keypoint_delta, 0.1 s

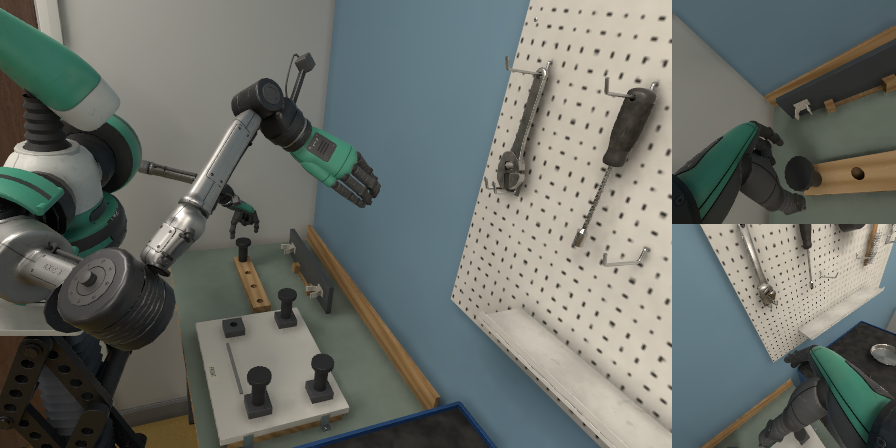R 47 277 775, 25 67 70, 89 13 -44, 96, tips 15 -12 123, 21 106 124, 4 106 125, -13 107 122, -28 104 102. L -238 757 1423, 1 100 -1, -74 0 -67, 54, tips 15 1 125, 15 -94 126, 6 -43 74, -10 -40 66, -21 -39 60. Base. Camera 852, 5 44 90, 99 -11 0

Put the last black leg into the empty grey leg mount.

R500500500 L500505499504499503497499498t500498500i500502500m500500500r500500500l500500500 B500500500
